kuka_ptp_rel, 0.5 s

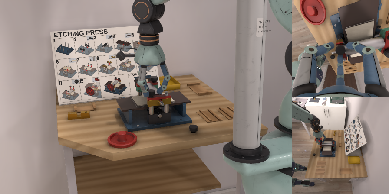R joints -36 24 112 -5 41 87, 361 268 129, 0 -1 -100, 68 -73 0, 37, tips 0 -27 146, 23 14 147, -23 13 147. Torso joints 308. Base. Camera -558 561 482, 89 -27 -36, -30 -95 -2

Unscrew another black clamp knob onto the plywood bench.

PTP_REL {A1 -0.02, A2 0.46, A3 -0.22, A4 -0.14, A5 0.04, A6 64.38}
GRIP(28.4)
SET_thumb({thumb_x 0.0, thumb_y 4.0, thumb_z 0.0})
SET_index({index_x -4.1, index_y -3.1, index_z 0.1})
SET_middle({middle_x 3.4, middle_y -2.6, middle_z -0.2})
